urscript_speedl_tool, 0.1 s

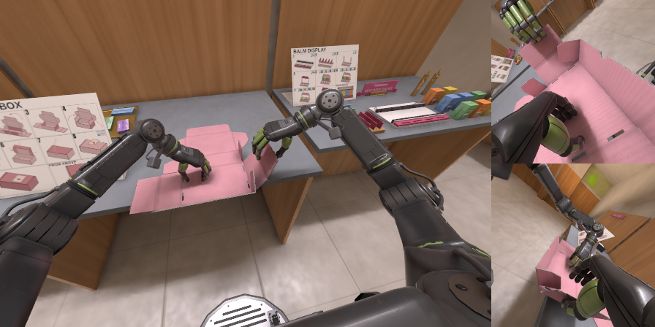R 67 378 406, -29 96 -3, -95 -29 -13, 40, tips 15 20 124, 21 74 126, 4 75 126, -12 75 122, -28 77 109. L -181 486 406, -10 99 -2, -97 -10 -22, 40, tips 15 -19 124, 21 -74 126, 4 -74 126, -12 -74 122, -28 -77 109. Base. Camera 1356, 0 71 70, 100 0 0

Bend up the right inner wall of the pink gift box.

speedl(in_tool([0.009, 0.195, 0.008, 0.29, 0.00, 0.00]), a=5) # right
rq_move(154) # right
set_thumb([0.000, 0.000, 0.000]) # right
set_index([0.000, 0.000, 0.000]) # right
set_middle([0.000, 0.000, 0.000]) # right
set_ring([0.000, 0.000, 0.000]) # right
set_little([0.000, 0.000, 0.000]) # right
speedl(in_tool([-0.003, 0.002, 0.003, 0.00, 0.00, 0.00]), a=5) # left
rq_move(138) # left
set_thumb([0.000, 0.000, 0.000]) # left
set_index([0.002, -0.010, -0.005]) # left
set_middle([0.000, 0.000, 0.000]) # left
set_ring([0.000, 0.000, 0.000]) # left
set_little([0.000, 0.000, 0.000]) # left
set_base([0.000, 0.000, 0.00])
